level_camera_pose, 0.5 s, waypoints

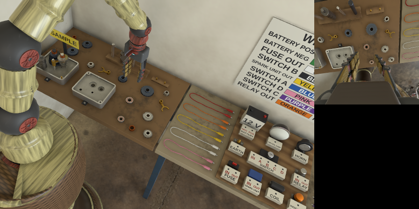R 49 961 829, 0 100 0, 84 0 -54, 53. Base. Camera 1169, 13 81 57, 99 -16 0
R512740457500600500584500446053 B500500500

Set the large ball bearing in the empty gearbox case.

R512772457
